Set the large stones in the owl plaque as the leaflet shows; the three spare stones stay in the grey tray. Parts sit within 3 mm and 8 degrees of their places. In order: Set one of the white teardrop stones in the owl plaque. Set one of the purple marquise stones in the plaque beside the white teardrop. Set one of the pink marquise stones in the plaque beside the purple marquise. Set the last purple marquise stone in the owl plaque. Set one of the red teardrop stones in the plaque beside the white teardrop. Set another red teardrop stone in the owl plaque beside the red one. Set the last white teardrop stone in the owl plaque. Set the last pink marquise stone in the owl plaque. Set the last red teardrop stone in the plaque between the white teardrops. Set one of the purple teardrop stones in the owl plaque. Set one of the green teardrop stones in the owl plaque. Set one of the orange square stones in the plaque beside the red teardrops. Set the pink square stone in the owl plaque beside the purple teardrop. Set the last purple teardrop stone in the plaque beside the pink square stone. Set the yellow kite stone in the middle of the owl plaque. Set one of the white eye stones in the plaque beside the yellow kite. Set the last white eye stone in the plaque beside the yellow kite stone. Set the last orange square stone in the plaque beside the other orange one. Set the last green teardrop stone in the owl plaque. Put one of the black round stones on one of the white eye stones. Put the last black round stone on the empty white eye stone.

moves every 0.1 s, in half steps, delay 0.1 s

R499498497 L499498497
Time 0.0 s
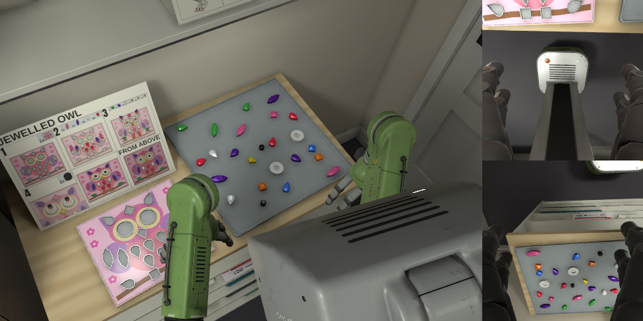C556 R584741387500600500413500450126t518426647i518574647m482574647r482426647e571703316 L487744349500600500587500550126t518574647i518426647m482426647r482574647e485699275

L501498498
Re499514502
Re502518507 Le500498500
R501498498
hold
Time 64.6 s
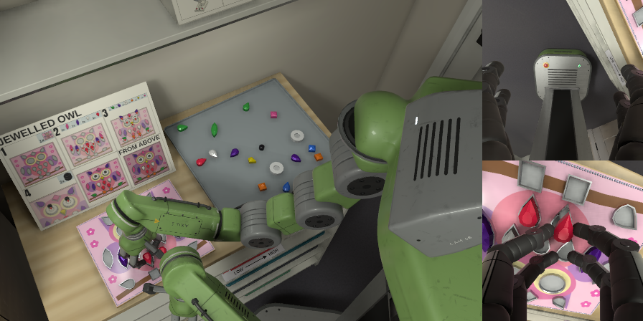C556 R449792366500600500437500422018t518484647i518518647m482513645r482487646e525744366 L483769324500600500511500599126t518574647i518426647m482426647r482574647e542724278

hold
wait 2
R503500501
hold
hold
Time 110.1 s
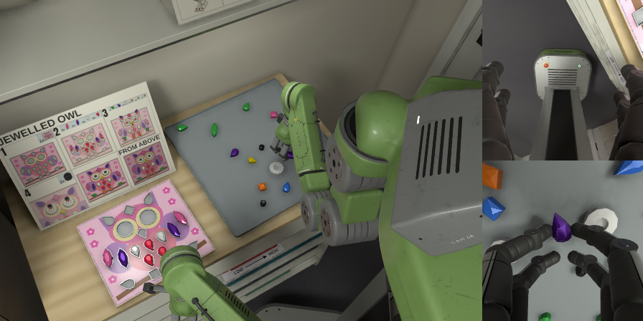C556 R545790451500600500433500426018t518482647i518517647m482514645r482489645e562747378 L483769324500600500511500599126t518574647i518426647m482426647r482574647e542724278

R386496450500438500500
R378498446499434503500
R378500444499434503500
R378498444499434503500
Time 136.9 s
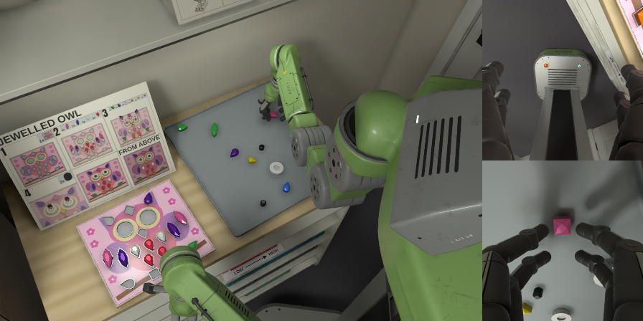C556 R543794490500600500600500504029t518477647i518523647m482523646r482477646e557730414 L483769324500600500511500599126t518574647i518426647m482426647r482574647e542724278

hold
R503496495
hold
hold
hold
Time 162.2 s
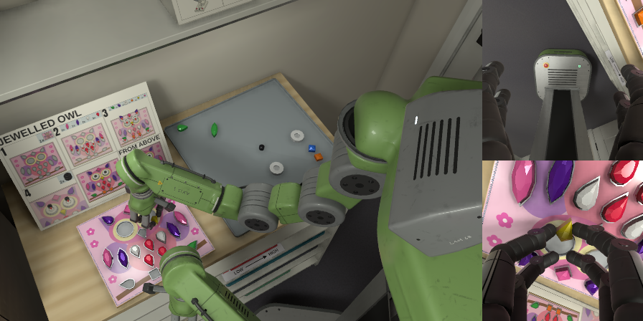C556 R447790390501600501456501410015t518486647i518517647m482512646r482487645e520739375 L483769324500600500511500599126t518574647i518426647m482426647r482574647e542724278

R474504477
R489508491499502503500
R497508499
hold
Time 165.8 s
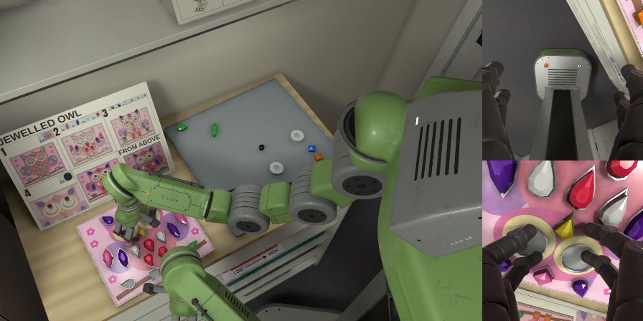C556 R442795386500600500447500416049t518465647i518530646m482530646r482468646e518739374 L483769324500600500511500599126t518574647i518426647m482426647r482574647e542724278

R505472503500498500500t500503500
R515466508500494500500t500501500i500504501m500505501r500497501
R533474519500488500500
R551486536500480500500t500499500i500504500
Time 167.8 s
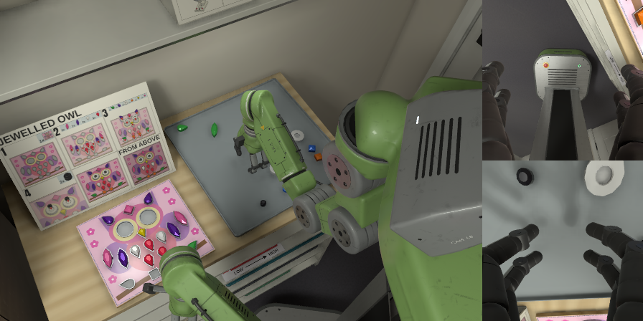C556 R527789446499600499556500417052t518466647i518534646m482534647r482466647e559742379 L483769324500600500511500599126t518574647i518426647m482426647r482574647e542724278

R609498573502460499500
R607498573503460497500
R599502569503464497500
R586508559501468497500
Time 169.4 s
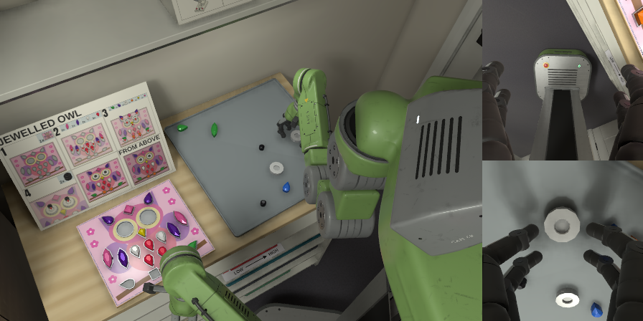C556 R559796469500600500585500447052t518466647i518534646m482534647r482466647e564740392 L483769324500600500511500599126t518574647i518426647m482426647r482574647e542724278

R501514497500500500500
R501508497
hold
hold
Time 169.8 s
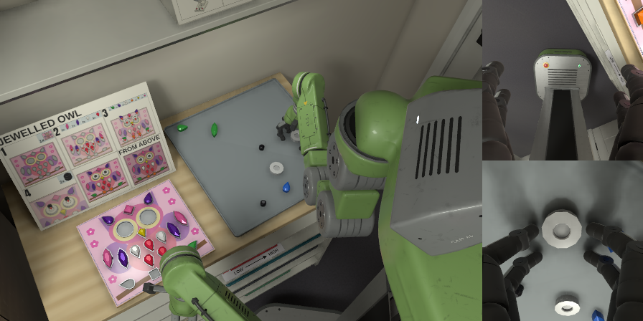C556 R559798469500600500585500447052t518466647i518534646m482534647r482466647e564740392 L483769324500600500511500599126t518574647i518426647m482426647r482574647e542724278

Rt500505500i500495500m500495500r500505500
hold
Rt500505500r500505500
Rt500505500i500495500m500495500r500505500
Ri500495500m500495500r500505500
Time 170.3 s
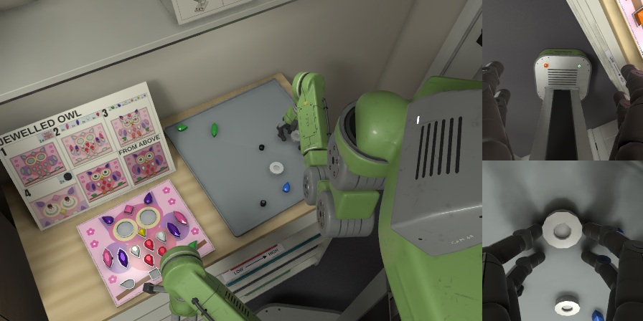C556 R559798469500600500585500447042t518472647i518530646m482530647r482470647e564740392 L483769324500600500511500599126t518574647i518426647m482426647r482574647e542724278

Ri500497499m500496499r500504499
Rt500502499i500496499
Rt500504499i500494499m500496499r500504499
R502492499
R502480499
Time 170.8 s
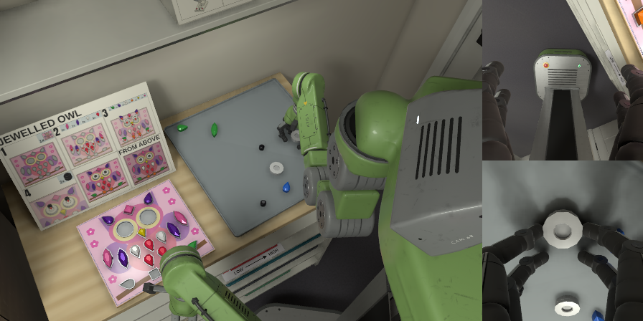C556 R559798469500600500585500447040t518473647i518529646m482525646r482475646e564740392 L483769324500600500511500599126t518574647i518426647m482426647r482574647e542724278

R496468495
R486464488
R467468475
R446476460
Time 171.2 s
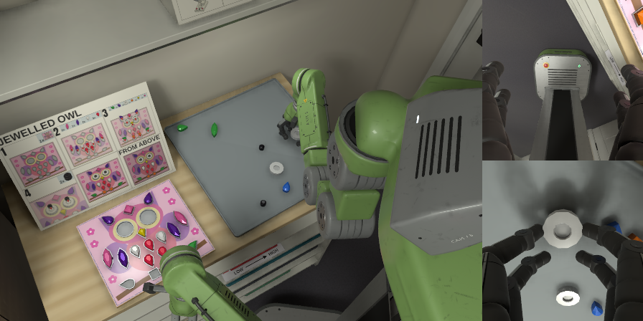C556 R557792468500600501585500447039t518473647i518528647m482524646r482477646e563739390 L483769324500600500511500599126t518574647i518426647m482426647r482574647e542724278

R426486446498498501500
R406494435498496501500
R396498428
R392498423500498500500
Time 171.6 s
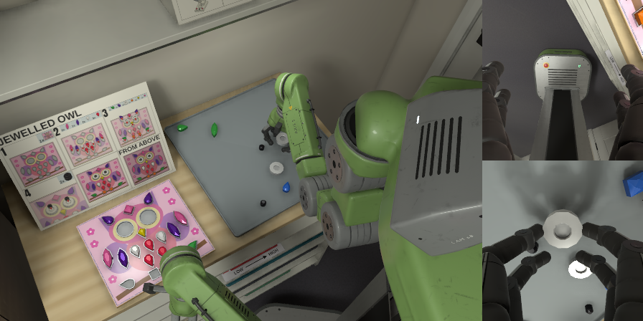C556 R540790456500600501586500449039t518473647i518528647m482524646r482477646e560740382 L483769324500600500511500599126t518574647i518426647m482426647r482574647e542724278

R392500423
R392500423499496503500
R390500423
R390500423499496503500
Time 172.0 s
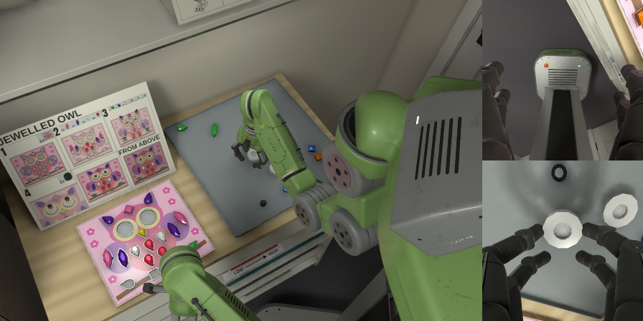C556 R517790440501600501587500450039t518473647i518528647m482524646r482477646e558741377 L483769324500600500511500599126t518574647i518426647m482426647r482574647e542724278

R390498423
R393498425499498503500
R392498423499498503500
R390498423499496503500
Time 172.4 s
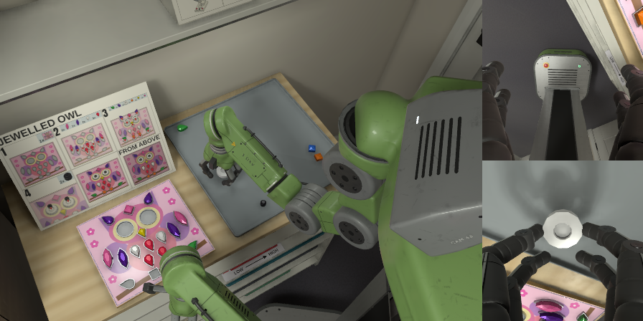C556 R493790424501600501588500452039t518473647i518528647m482524646r482477646e551742377 L483769324500600500511500599126t518574647i518426647m482426647r482574647e542724278

R390498423
R390498423499498503500
R391498425499498503500
R391498425499496503500
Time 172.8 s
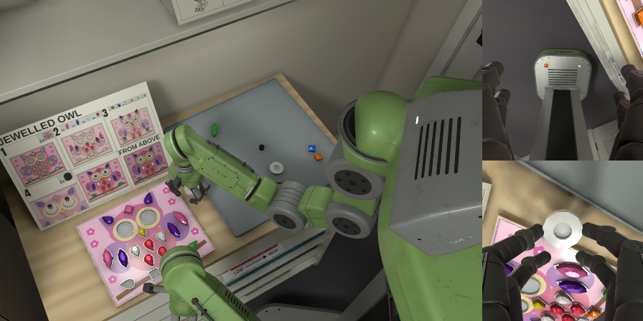C556 R470790409501600501589500454039t518473647i518528647m482524646r482477646e537740378 L483769324500600500511500599126t518574647i518426647m482426647r482574647e542724278

R400498429
R414496439
R435498453499498503500
R457502469
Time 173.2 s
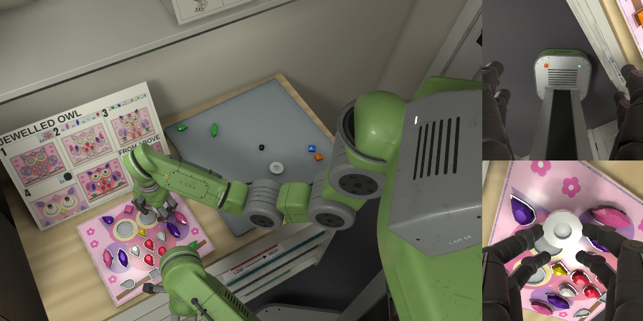C556 R450790395501600501589499455039t518473647i518528647m482524646r482477646e523736376 L483769324500600500511500599126t518574647i518426647m482426647r482574647e542724278

R478506484
R492508496
R499506498
R500504500
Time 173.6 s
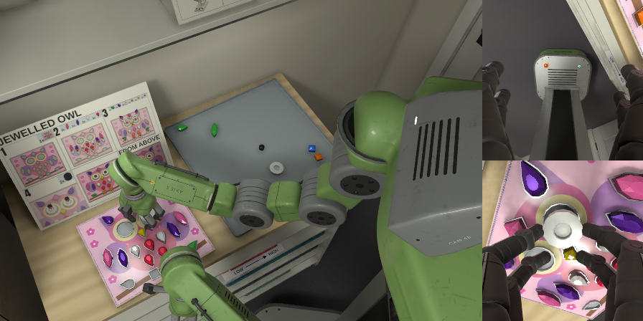C556 R446792392501600500590500456039t518473647i518528647m482524646r482477646e521736376 L483769324500600500511500599126t518574647i518426647m482426647r482574647e542724278

hold
hold
hold
hold
R503506501
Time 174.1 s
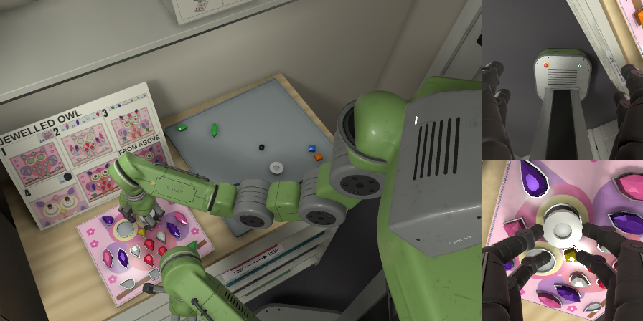C556 R446792392500600500590500456039t518473647i518528647m482524646r482477646e521736376 L483769324500600500511500599126t518574647i518426647m482426647r482574647e542724278

R503514501
R503516501
R502512499
hold
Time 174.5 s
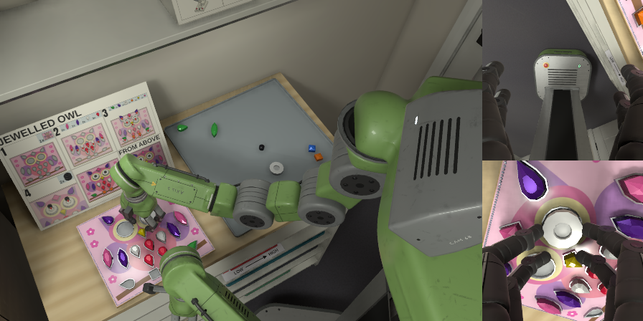C556 R446795392500600500590500456039t518473647i518528647m482524646r482477646e521737376 L483769324500600500511500599126t518574647i518426647m482426647r482574647e542724278

hold
hold
R501500497
R501500496
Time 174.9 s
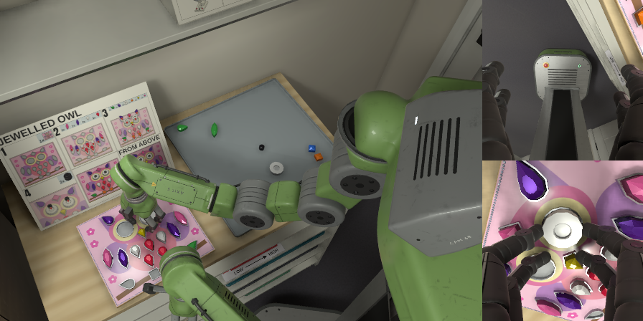C556 R446796392500600500590500456039t518473647i518528647m482524646r482477646e521737376 L483769324500600500511500599126t518574647i518426647m482426647r482574647e542724278

hold
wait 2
Rt500502500i500497500
Rt500499500i500499500
Ri500501500m500501500r500499500
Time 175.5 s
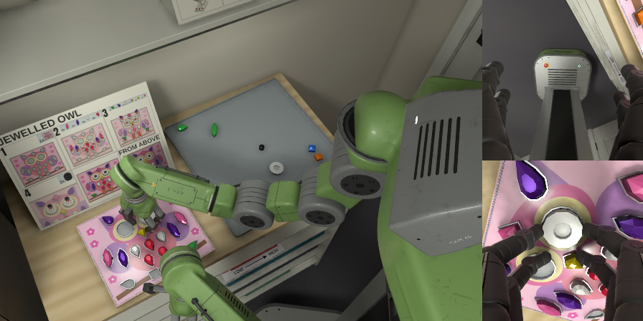C556 R446796392500600500590500456040t518472647i518528647m482524646r482478645e521737376 L483769324500600500511500599126t518574647i518426647m482426647r482574647e542724278

Rt500498500i500502500m500502500r500498500
Rt500498500i500503500m500503500r500497500
Rt500497500i500503500m500504500r500496500
Rt500496500i500503500m500506501r500490501
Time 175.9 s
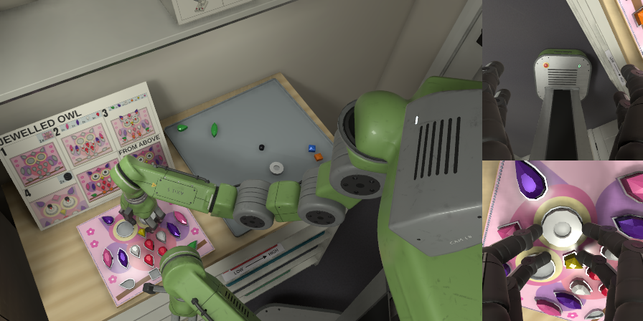C556 R446796392500600500590500456044t518470647i518531647m482526646r482477645e521737376 L483769324500600500511500599126t518574647i518426647m482426647r482574647e542724278

Rm500506501r500487502
R499498498t500499500r500485502
Rm500503500r500484502
R497492499r500484502
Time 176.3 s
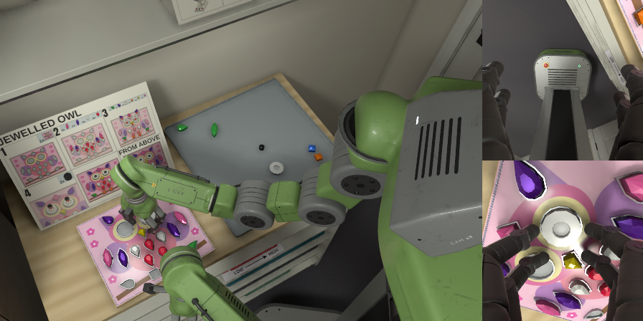C556 R446795392500600500590500456050t518467647i518533647m482532647r482472645e521737376 L483769324500600500511500599126t518574647i518426647m482426647r482574647e542724278

R502482499r500489501
R502472499r500498501
R502466499r500505500
R502472499r500508500
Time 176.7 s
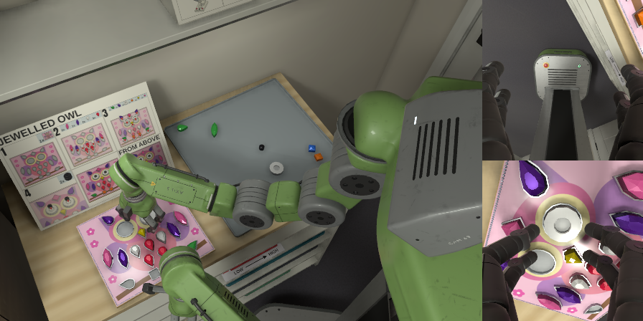C556 R445792392500600500590500456049t518467647i518533647m482533646r482459647e521736376 L483769324500600500511500599126t518574647i518426647m482426647r482574647e542724278

R502482499
hold
hold
hold
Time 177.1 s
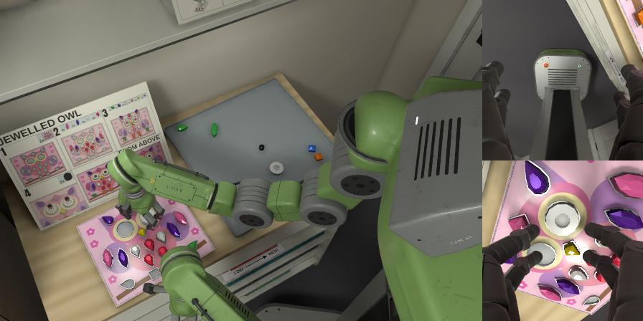C556 R445789392500600500590500456049t518467647i518533647m482533646r482466647e521735376 L483769324500600500511500599126t518574647i518426647m482426647r482574647e542724278

hold
R514498504t500499500i500501500m500501500r500499500
R526498511500502500500
R549500522498504501500
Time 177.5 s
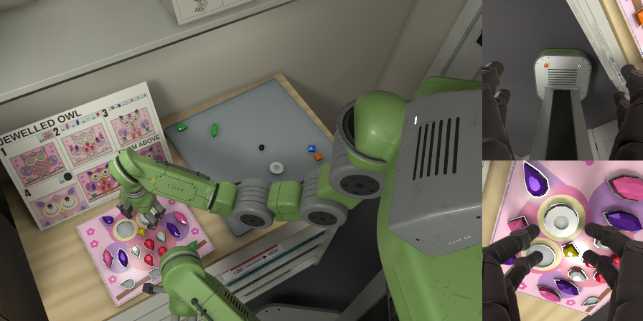C556 R448789393500600500589500455050t518467647i518533647m482533646r482466647e523736376 L483769324500600500511500599126t518574647i518426647m482426647r482574647e542724278

R571502532497506503500
R595502543495506504500
R610500551494508502500
R616500556494508502500
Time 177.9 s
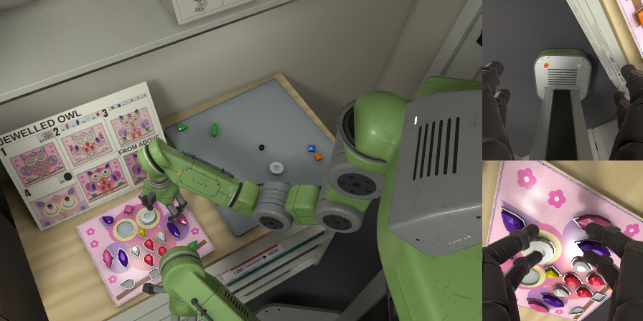C556 R466789402497600497587501451051t518466647i518534647m482534646r482466647e539741377 L483769324500600500511500599126t518574647i518426647m482426647r482574647e542724278

R618500555494508502500
R618500555494508502500
R616500556494508502500
R616500556494508502500
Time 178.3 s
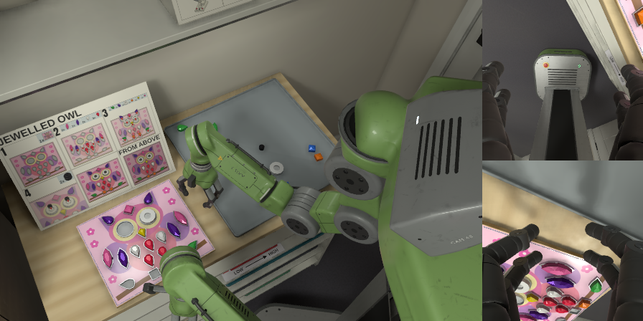C556 R490789413494600492584501446051t518466647i518534647m482534646r482466647e555743374 L483769324500600500511500599126t518574647i518426647m482426647r482574647e542724278

R618498555494510502500
R618498555494510502500
R618500555494508502500
R618500555494508502500
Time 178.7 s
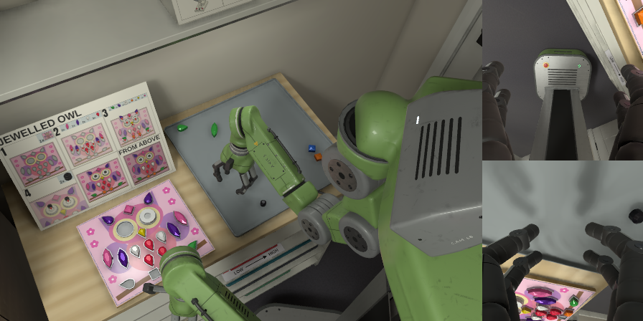C556 R514789425490599488580501440051t518466647i518534647m482534646r482466647e563742370 L483769324500600500511500599126t518574647i518426647m482426647r482574647e542724278

R615500554496508501500
R603504547496506501500
R586510540497506499500
R560514530497504499500
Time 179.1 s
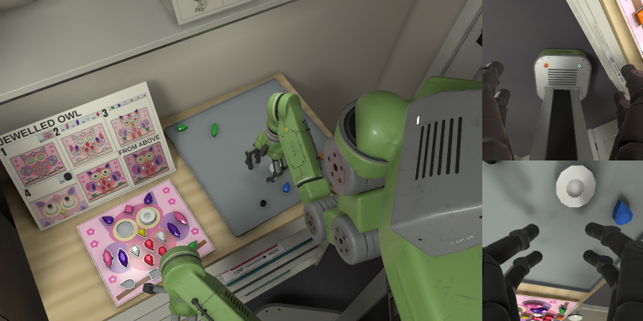C556 R535790435487598485577501436051t518466647i518534647m482534646r482466647e564740371 L483769324500600500511500599126t518574647i518426647m482426647r482574647e542724278

R537516518
R519512507
R507508502
R502502499
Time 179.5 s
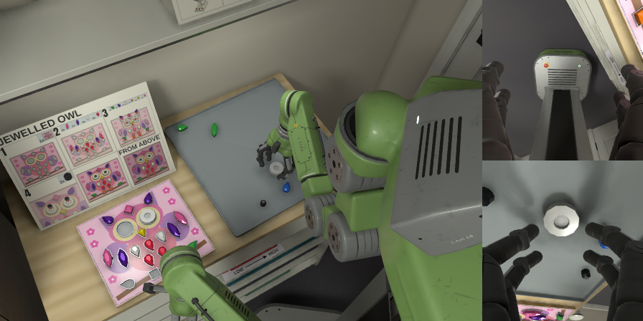C556 R540792438487598485577500436051t518466647i518534647m482534646r482466647e564740372 L483769324500600500511500599126t518574647i518426647m482426647r482574647e542724278

hold
hold
R499512498500502500500
R499522496
R499522498
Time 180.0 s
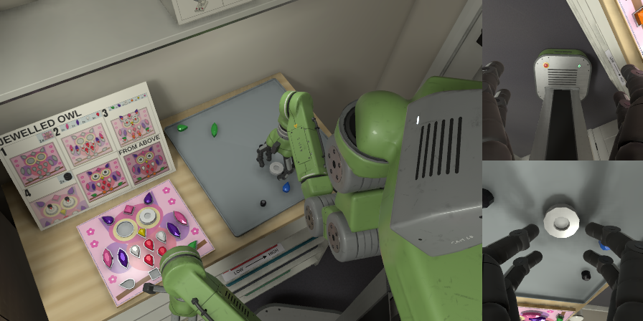C556 R540794437487598484576499435051t518466647i518534647m482534646r482466647e564742372 L483769324500600500511500599126t518574647i518426647m482426647r482574647e542724278

R502514499
R502508499
R501502497
hold
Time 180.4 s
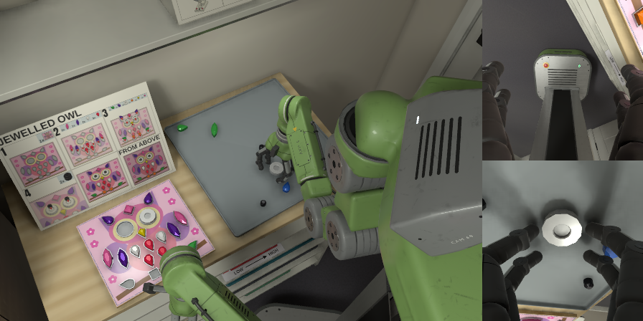C556 R540797438488598485576500435051t518466647i518534647m482534646r482466647e564742372 L483769324500600500511500599126t518574647i518426647m482426647r482574647e542724278

hold
Rt500505500i500495500m500495500r500506500
hold
Rt500505500
Rt500505500i500495500m500495500r500505500
